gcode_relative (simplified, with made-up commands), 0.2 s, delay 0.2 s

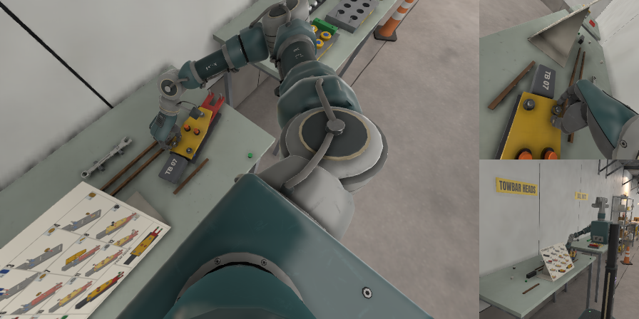R 462 -106 63, -1 -1 -100, 1 100 -1, 14, tips 14 27 124, 15 69 125, 7 44 71, -10 40 62, -22 39 57. Base. Head -49 69. Camera 89 -47 638, 23 -27 -93, -76 -65 0

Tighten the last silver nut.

G91 G1 X0.8 Y0.3 Z0.5 A0.0 B-0.2 C22.8 S0.0
M100 (thumb) 0.7 7.9 -3.3
M100 (index) 1.8 -8.6 -3.2
M100 (middle) 0.0 0.6 -1.9
M100 (ring) 0.0 0.0 -2.4
M100 (little) 0.1 1.0 -1.9
